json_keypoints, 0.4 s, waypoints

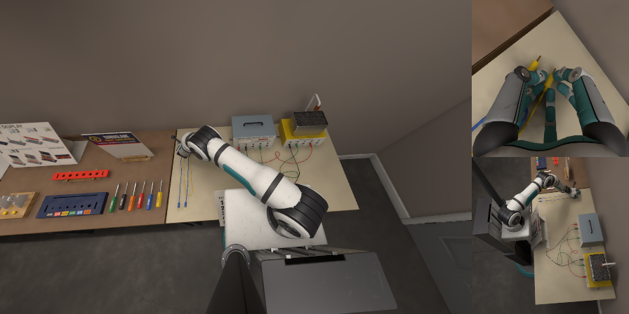R 631 491 823, 67 17 -72, 1 -98 -22, 24, tips 0 -21 147, 20 -6 146, 12 17 146, -11 16 146, -19 -7 146. Base. Camera 5 186 1792, 45 -3 -89, -7 -100 0
{"arm": {"points": [549.8, 471.6, 910.0, 630.3, 513.0, 828.2, 630.7, 469.9, 818.7], "thumb": [0.0, -20.7, 146.6], "index": [19.5, -6.1, 146.5], "middle": [11.8, 16.6, 146.4], "ring": [-10.9, 15.8, 146.4], "little": [-18.6, -6.7, 146.2]}, "base": [0.0, 0.0, 0.000]}

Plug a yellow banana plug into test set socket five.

{"arm": {"points": [550.1, 471.1, 908.3, 630.6, 511.8, 826.3, 631.0, 470.2, 817.2], "thumb": [0.0, -17.7, 146.6], "index": [17.5, -5.1, 146.5], "middle": [10.8, 14.6, 146.4], "ring": [-11.3, 14.8, 146.5], "little": [-17.4, -5.5, 146.7]}, "base": [0.1, 0.0, 0.000]}
